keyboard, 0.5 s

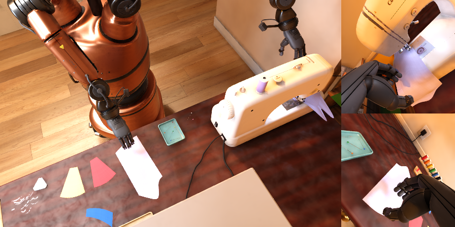R -216 841 428, -1 100 -2, 53 -1 -85, 38, tips 13 14 104, 18 65 105, 3 65 106, -10 65 102. L 392 747 701, 1 100 1, -59 0 81, 42, tips 12 -12 104, 18 -67 105, 3 -67 105, -10 -68 102. Camera 1635, -6 85 53, 100 7 0

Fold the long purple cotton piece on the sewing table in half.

R> d1 f1 L> d4 f2 s1
